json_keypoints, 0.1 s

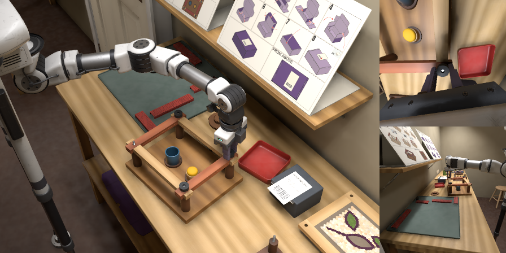R 648 -514 939, 0 0 -100, 94 34 0, 29. Base. Camera 49 -1279 2018, 37 61 -70, 83 -55 -4
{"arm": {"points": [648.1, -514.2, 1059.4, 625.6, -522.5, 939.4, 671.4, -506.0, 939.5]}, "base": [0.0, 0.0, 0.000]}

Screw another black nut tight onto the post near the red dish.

{"arm": {"points": [648.2, -514.0, 1060.5, 618.5, -524.9, 940.4, 678.8, -503.3, 940.6]}, "base": [-0.2, 0.0, 0.000]}
